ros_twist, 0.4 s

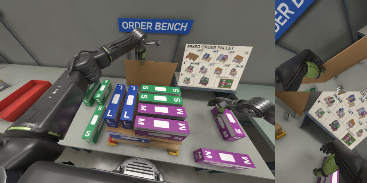R 471 -417 151, 0 -2 -100, 100 1 0, 68, tips 15 5 125, 21 88 125, 4 88 125, -13 89 122, -28 91 108. L 707 58 313, 1 0 -100, -100 0 -1, 0, tips 15 -38 124, 22 -51 125, 4 -51 125, -12 -52 121, -27 -50 109. Base. Camera 101 8 656, 68 10 -73, 14 -99 0

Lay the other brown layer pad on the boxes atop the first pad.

right_twist: {linear: {x: 0.002, y: 0.000, z: -0.001}, angular: {x: 0.00, y: 0.00, z: 0.00}}
right_gripper: {position: 0.068}
right_thumb: {thumb_x: 0.000, thumb_y: 0.000, thumb_z: 0.000}
right_index: {index_x: 0.000, index_y: 0.000, index_z: 0.000}
right_middle: {middle_x: 0.000, middle_y: 0.000, middle_z: 0.000}
right_ring: {ring_x: 0.000, ring_y: 0.000, ring_z: 0.000}
right_little: {little_x: 0.000, little_y: 0.000, little_z: 0.000}
left_twist: {linear: {x: -0.079, y: 0.000, z: 0.109}, angular: {x: 0.01, y: -0.41, z: 0.01}}
left_gripper: {position: 0.000}
left_thumb: {thumb_x: 0.003, thumb_y: -0.002, thumb_z: -0.001}
left_index: {index_x: 0.000, index_y: 0.000, index_z: 0.000}
left_middle: {middle_x: 0.000, middle_y: -0.003, middle_z: 0.002}
left_ring: {ring_x: -0.001, ring_y: 0.002, ring_z: 0.001}
left_little: {little_x: 0.000, little_y: 0.000, little_z: 0.000}
cmd_vel: {linear: {x: 0.000, y: 0.000}, angular: {z: 0.000}}
